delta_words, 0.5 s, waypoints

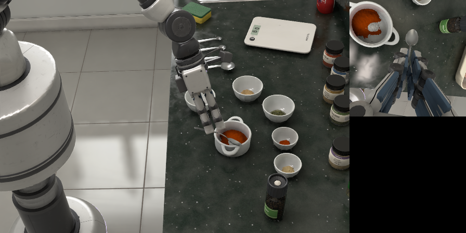R 37 877 880, 29 91 -30, 5 -33 -94, 7. Camera 1029, -4 69 72, 100 6 0

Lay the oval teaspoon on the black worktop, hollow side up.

R left 2 down 70 near 83 tipaway 15 cw 2 tipright 25 close 7
